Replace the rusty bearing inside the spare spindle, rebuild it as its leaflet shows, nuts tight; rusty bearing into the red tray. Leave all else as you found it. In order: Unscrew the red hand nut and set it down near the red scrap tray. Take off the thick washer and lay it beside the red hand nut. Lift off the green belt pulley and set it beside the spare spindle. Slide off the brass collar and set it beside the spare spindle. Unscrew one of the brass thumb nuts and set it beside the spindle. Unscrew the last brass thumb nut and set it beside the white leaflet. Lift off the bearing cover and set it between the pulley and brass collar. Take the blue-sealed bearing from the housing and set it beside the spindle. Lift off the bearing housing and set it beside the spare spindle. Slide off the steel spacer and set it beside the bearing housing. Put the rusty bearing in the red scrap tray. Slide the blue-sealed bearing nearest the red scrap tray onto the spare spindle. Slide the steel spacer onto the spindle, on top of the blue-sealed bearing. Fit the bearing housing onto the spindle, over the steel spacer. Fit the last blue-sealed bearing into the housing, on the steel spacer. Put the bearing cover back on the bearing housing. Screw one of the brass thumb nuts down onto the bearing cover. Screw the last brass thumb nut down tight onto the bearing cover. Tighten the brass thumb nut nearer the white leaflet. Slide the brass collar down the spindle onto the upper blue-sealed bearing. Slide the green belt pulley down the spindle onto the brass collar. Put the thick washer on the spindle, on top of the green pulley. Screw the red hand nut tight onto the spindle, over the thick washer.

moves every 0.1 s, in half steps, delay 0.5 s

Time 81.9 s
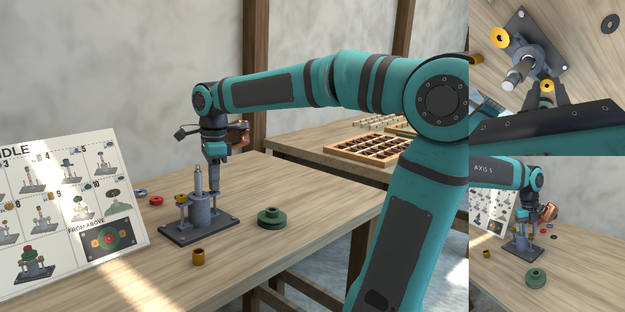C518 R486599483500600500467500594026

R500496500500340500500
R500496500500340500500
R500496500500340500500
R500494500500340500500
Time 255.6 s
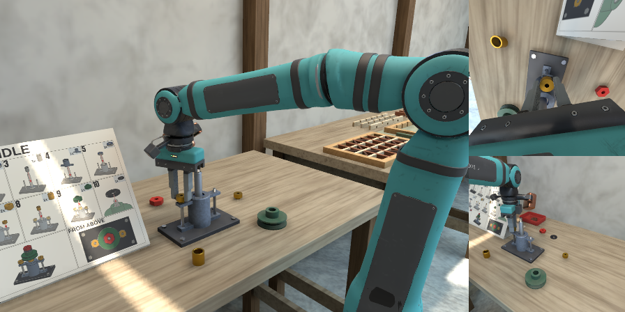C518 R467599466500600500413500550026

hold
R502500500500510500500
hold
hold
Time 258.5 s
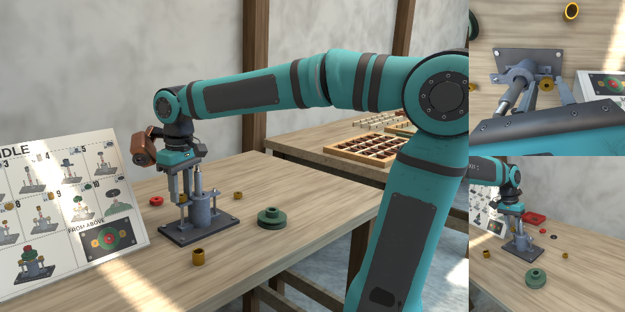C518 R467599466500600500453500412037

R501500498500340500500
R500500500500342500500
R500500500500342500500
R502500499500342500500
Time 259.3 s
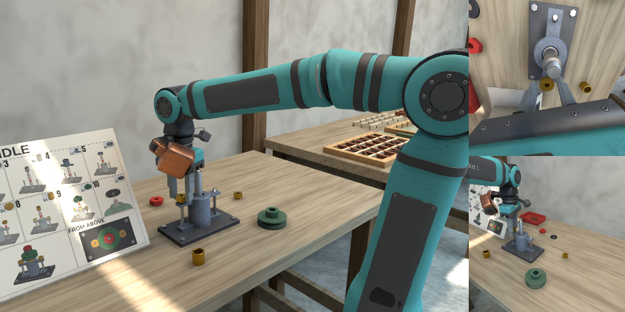C518 R466599466500600500592500461037

hold
hold
R500500500502504501500
R500500500502538501500
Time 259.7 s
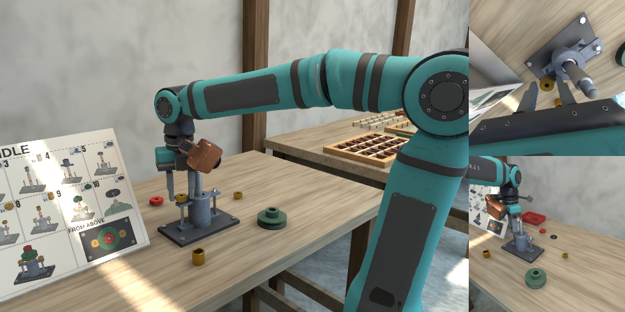C518 R467600466500600500594500535037

R500500500500584500500
R500500500500624500500
R500500500500648500500
R500500500500656500500
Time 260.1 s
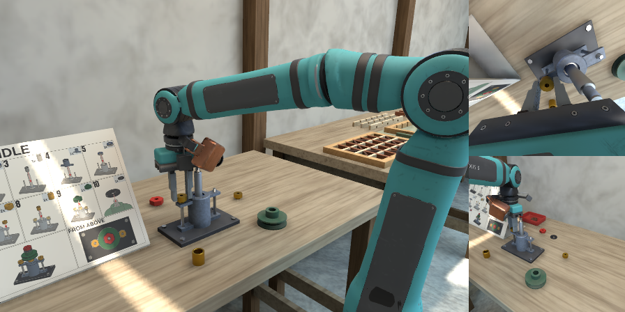C518 R467600466500600500590500544026

R500500500500660500500
R500500500500662500500
R500500500500662500500
R500500500500662500500
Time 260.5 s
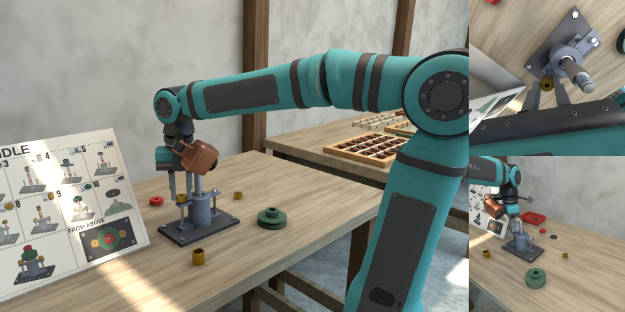C518 R467600466500600500600500505026

R501500498500662500500
R501500498500662500500
R501500498500662500500
R500500500500660500500
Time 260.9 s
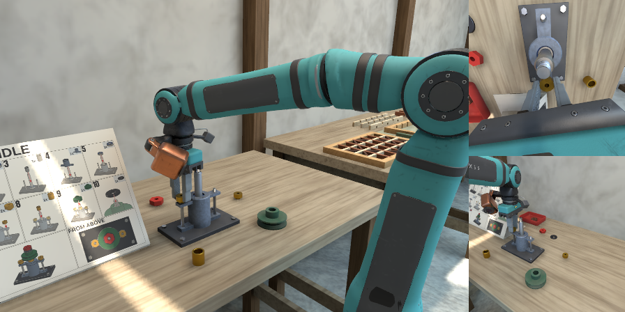C518 R467600466500600500572500430026

R500500500502660500500
R500500500502660499500
R500500500502660499500
R500500500503660500500
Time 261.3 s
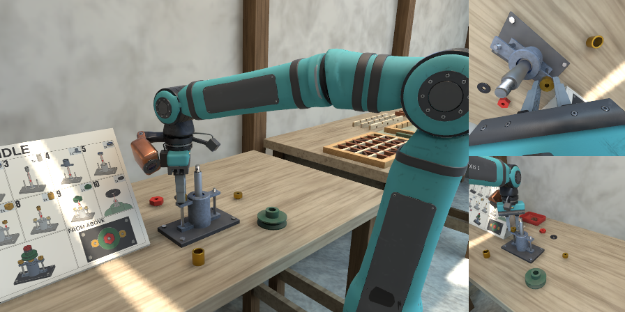C518 R467600466500600500495500400026

R501500498503660499500
R501500498503660499500
R500500498500660500500
R500500498500660500500
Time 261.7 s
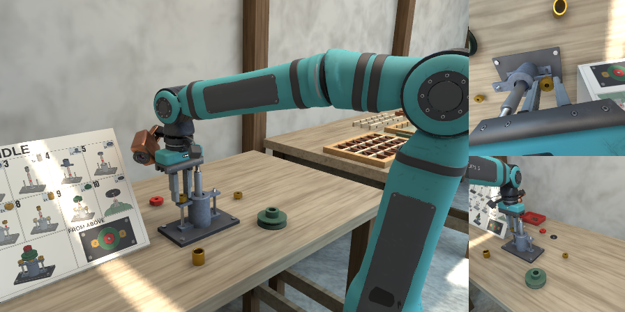C518 R467600466500600499423500436026

R500500500500660500500
R500500500500660500500
R500500500500658500500
R501500498500624500500
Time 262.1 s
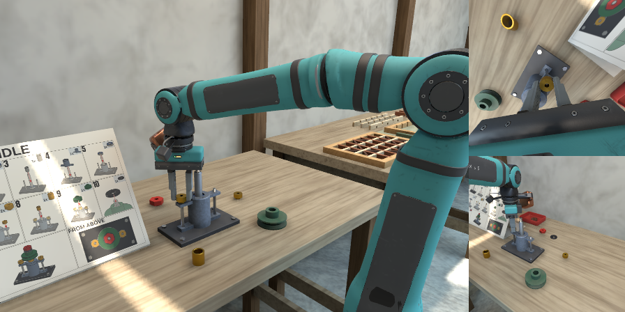C518 R467600466500600500401500514026

R501500498500578500500
hold
hold
hold
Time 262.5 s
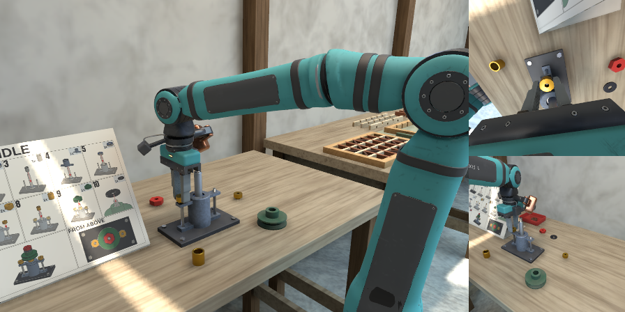C518 R467600466500600500444500583026

hold
R500500498500500500511
hold
hold
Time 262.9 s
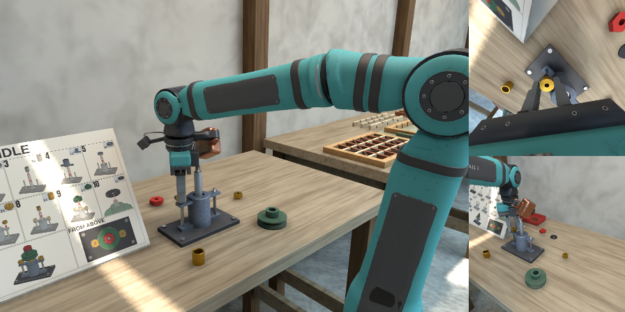C518 R467600466500600500485500599026

hold
hold
hold
R502476500
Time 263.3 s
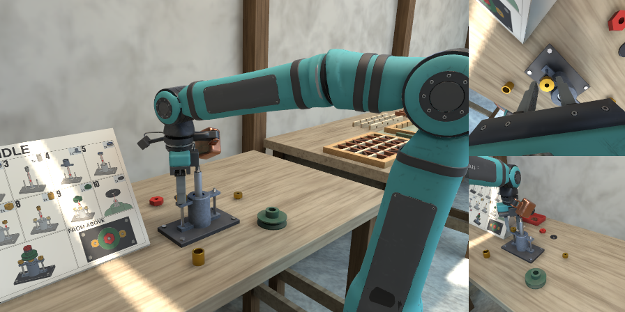C518 R467600466500600500485500599037

R500448500
R500410500
R502386500
R507386507500492500500
R517402521500480500500
R537430552500456500500
R558454585500432500500
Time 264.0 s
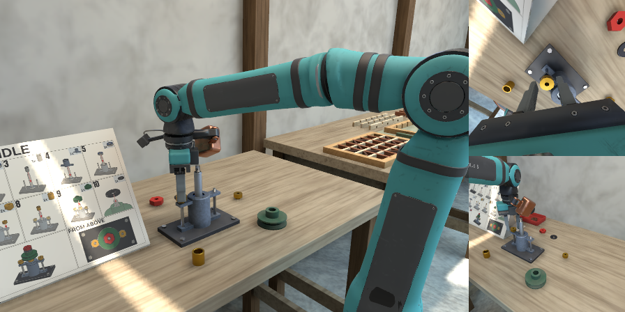C518 R467597466500600500485500599037

R572480607500408500500
R576498615500392500500
R575514614501382498500
R573524608501378498500
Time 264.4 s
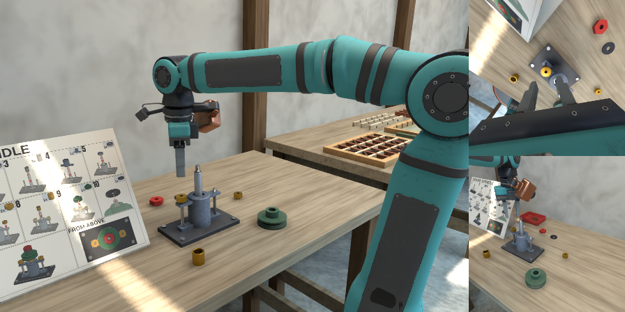C518 R467581467500600500482500598037

R570534605503376500500
R568542599503372500500
R566550598503370501500
R566562595502370499500
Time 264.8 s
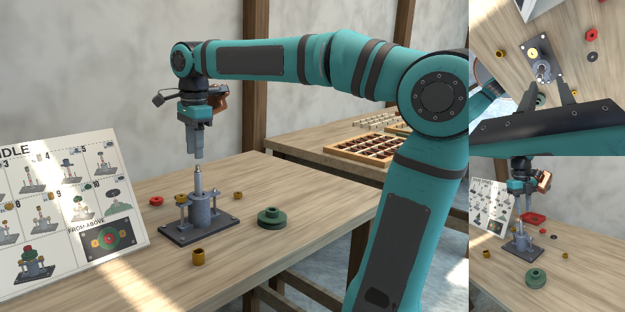C518 R476575481499600499445500584037

R564576594502370500500
R561586587502374500500
R553596577502382500500
R542600563502398501500
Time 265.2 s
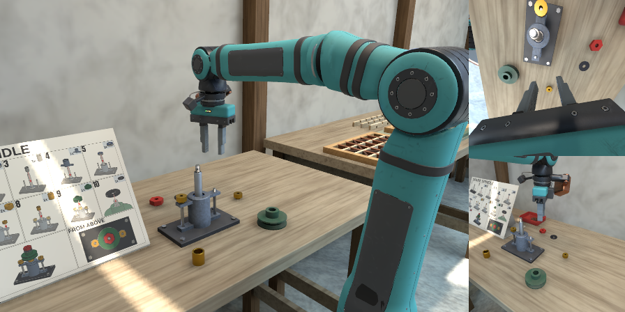C518 R486579497500600499406500534037

R532600546500418500500
R522590531500438500500
R515576516501456499500
R507556507501470499500
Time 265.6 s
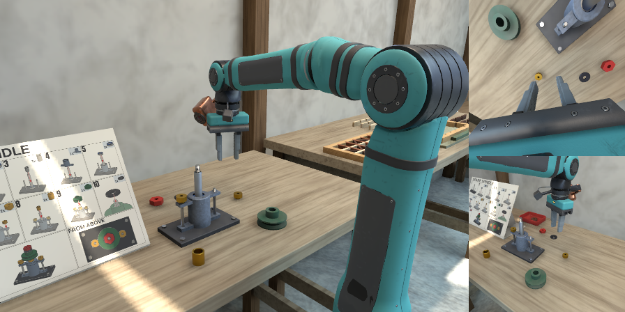C518 R496590511500600500405500468037

R504536502
hold
hold
hold
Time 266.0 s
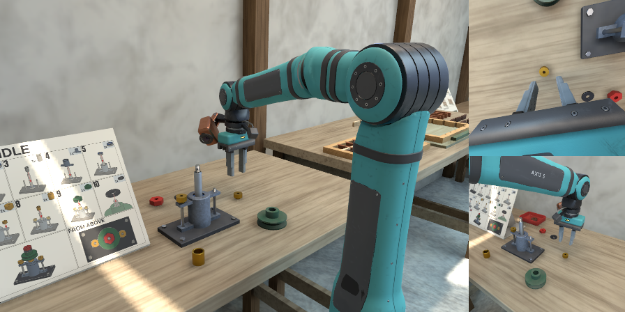C518 R501604520500600499431499427037

hold
hold
hold
hold
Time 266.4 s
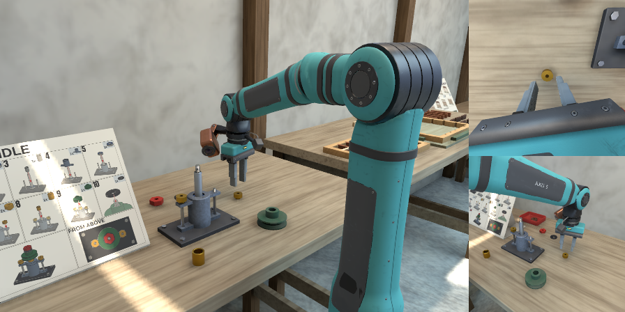C518 R502612521500600500441500419037

hold
R499514498
R499528498
R499542498
R499546498
R500544497
R500538497
R502526499
hold
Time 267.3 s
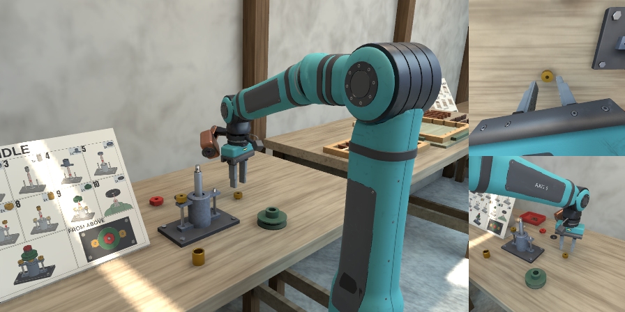C518 R502613521500600500441500419037

hold
R502502499501500502463
hold
hold
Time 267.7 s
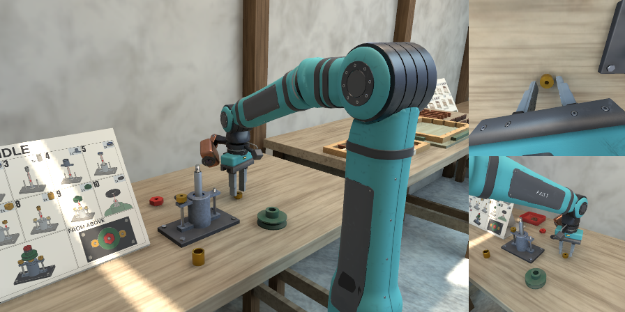C518 R502620521500600500441500419037

hold
hold
hold
R499474496500488500500
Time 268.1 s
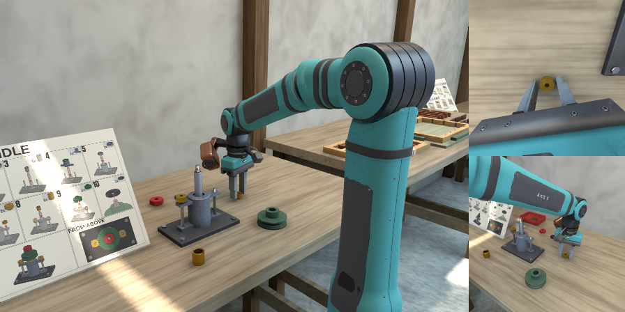C518 R502622521500600500441500419037

R496444488500472500500
R488408469500432500500
R479386449500396500500
R471382429500364500500
R464394415497348499500
R460410404498340498500
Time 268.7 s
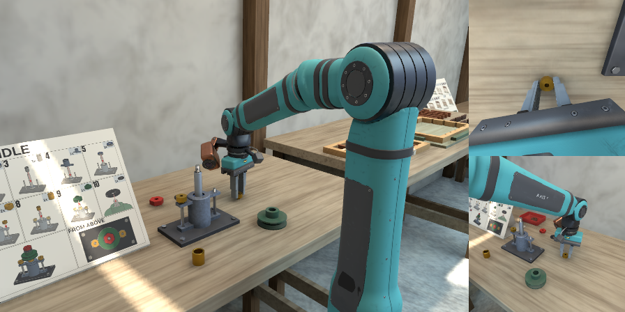C518 R502621521500600500442500419027

R458424397498338500500
R457438392498344500500
R456454391497356501500
R458476396498378499500
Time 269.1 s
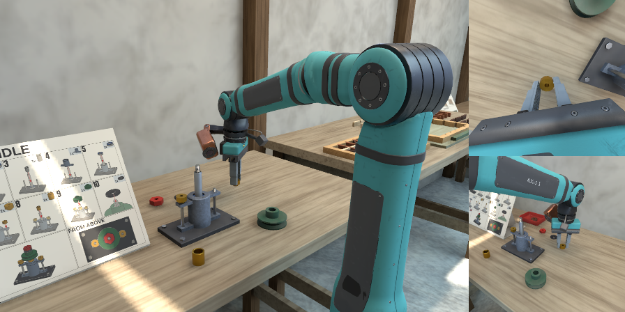C518 R500607515500600501482501402027

R462498408499402501500
R470518429498430501500
R481530451498452501500
R490528472500472500500
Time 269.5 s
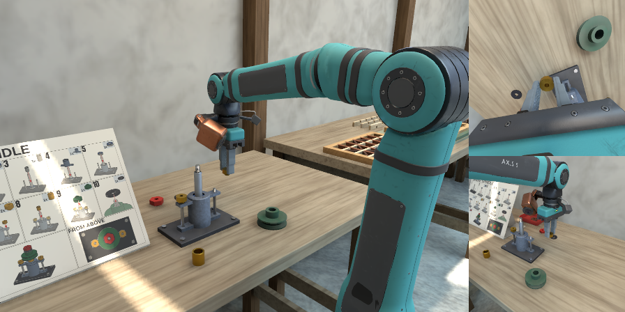C518 R493594501500600501560500420027

hold
R499510494500494500500
R501504498
hold
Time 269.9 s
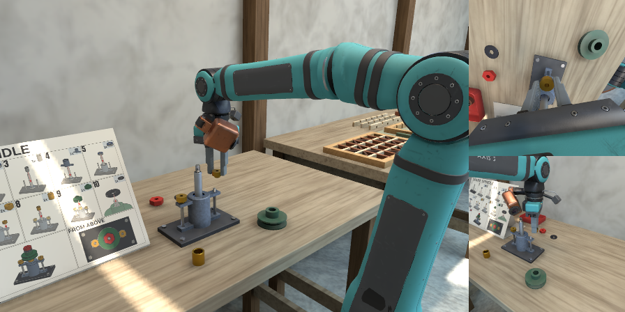C518 R487592487500600500594500466027

hold
hold
hold
hold
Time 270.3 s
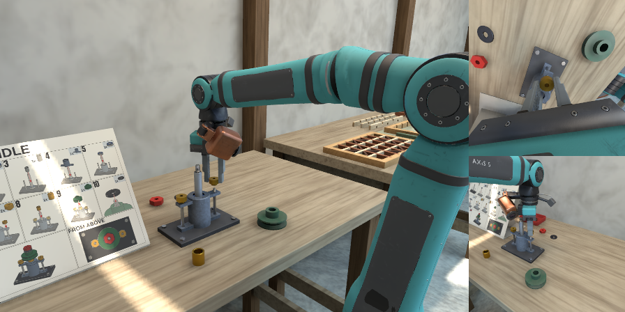C518 R486595483500600500598500478027

R500508500
R500514500
R500522500
R500522498
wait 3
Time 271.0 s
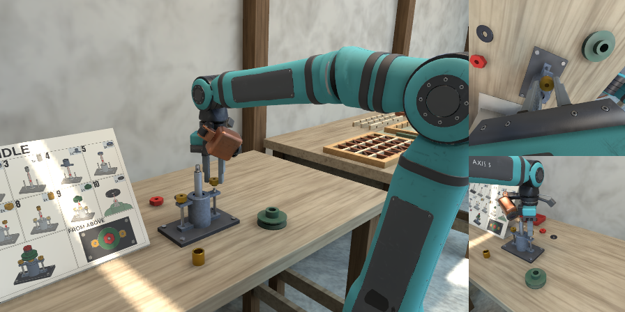C518 R486595483500600500598500478027

R500504500500546500500
R500504500500592500500
R500504500500632500500
R500504500501650502500
